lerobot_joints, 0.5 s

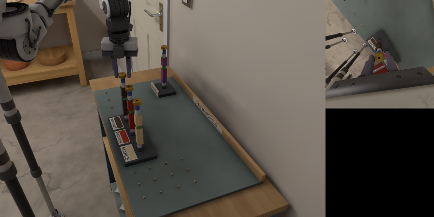R joints -55 109 77 135 68 85 -151, 548 -95 230, 0 0 -100, 94 -35 0, 32. Torso joints 664. Base. Camera 390 -927 685, 28 76 -58, 94 -34 0
{"j1.pos": -54.9, "j2.pos": 108.9, "j3.pos": 77.0, "j4.pos": 135.3, "j5.pos": 67.8, "j6.pos": 85.3, "j7.pos": -151.2, "grip.pos": 29, "t1.pos": 664.4, "forward.pos": 0.0, "left.pos": 0.0, "turn_left.pos": 0.0}

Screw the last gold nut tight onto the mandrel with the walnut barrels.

{"j1.pos": -54.8, "j2.pos": 109.0, "j3.pos": 77.1, "j4.pos": 135.2, "j5.pos": 67.8, "j6.pos": 85.3, "j7.pos": -151.3, "grip.pos": 0, "t1.pos": 664.4, "forward.pos": 0.0, "left.pos": 0.0, "turn_left.pos": 0.0}
